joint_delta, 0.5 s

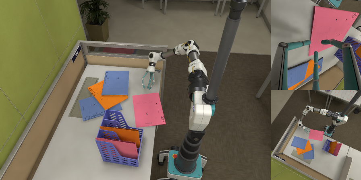R joints 56 88 -93 74 -34 67 59, 402 -489 70, 12 64 -76, 14 74 65, 40, tips 0 -26 200, 23 13 200, -23 13 200. Torso joints 361. Base. Camera 241 786 1452, 14 -66 -74, -99 -17 -4

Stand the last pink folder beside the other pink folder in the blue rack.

R500504500506500497500501t500499500i501500500m499500500 B486502500
